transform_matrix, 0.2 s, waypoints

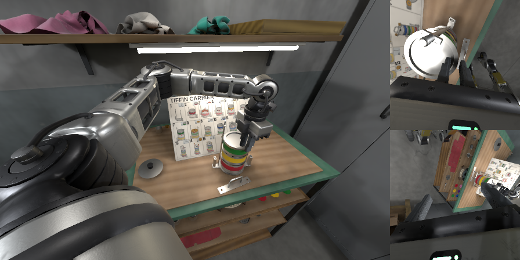R 223 -260 1267, 11 52 -85, -13 85 50, 110. L 468 208 1033, 1 0 -100, -39 -92 0, 20. Base. Head 49 35. Camera 98 66 1353, 54 61 -58, 75 -66 0
right matrix: -0.985 -0.132 0.110 0.223 -0.057 0.854 0.518 -0.260 -0.162 0.504 -0.848 1.267; gripper: 0.110
left matrix: 0.921 -0.389 0.006 0.468 -0.389 -0.921 0.002 0.208 0.004 -0.004 -1.000 1.033; gripper: 0.020
base: 0.000 0.000 0.000
head: 0.848 0.619

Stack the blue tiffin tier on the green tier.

left matrix: 0.921 -0.389 0.007 0.468 -0.389 -0.921 0.001 0.208 0.006 -0.004 -1.000 1.035
head: 0.847 0.619
